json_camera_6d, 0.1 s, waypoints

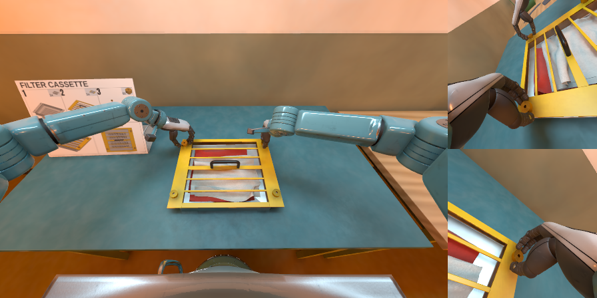R 171 -31 625, 0 64 77, 20 -75 63, 30, tips 15 24 124, 25 68 126, 7 68 125. L -166 -27 623, -1 64 76, -84 40 -35, 28, tips 15 -25 124, 24 -68 126, 6 -67 125. Base. Head 0 50. Camera 520, 0 -64 -77
{"right": {"position": [0.171, -0.031, 0.625], "rotation": [-0.980, -0.148, 0.131, 0.198, -0.751, 0.629], "gripper": 0.030, "thumb": [0.015, 0.024, 0.124], "index": [0.025, 0.068, 0.126], "middle": [0.007, 0.068, 0.125]}, "left": {"position": [-0.166, -0.027, 0.623], "rotation": [0.535, 0.650, -0.540, -0.845, 0.403, -0.352], "gripper": 0.028, "thumb": [0.015, -0.025, 0.124], "index": [0.024, -0.068, 0.126], "middle": [0.006, -0.067, 0.125]}, "base": [0.000, 0.000, 0.000], "head": [0.000, 0.871]}

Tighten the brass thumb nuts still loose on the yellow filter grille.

{"right": {"position": [0.171, -0.030, 0.624], "rotation": [-0.927, 0.286, -0.242, -0.374, -0.709, 0.597], "gripper": 0.029, "thumb": [0.015, 0.025, 0.124], "index": [0.025, 0.069, 0.126], "middle": [0.007, 0.070, 0.125]}, "left": {"position": [-0.165, -0.027, 0.622], "rotation": [0.911, 0.317, -0.264, -0.413, 0.693, -0.591], "gripper": 0.029, "thumb": [0.015, -0.024, 0.124], "index": [0.024, -0.068, 0.126], "middle": [0.006, -0.068, 0.125]}, "base": [0.000, 0.000, 0.000], "head": [-0.002, 0.872]}
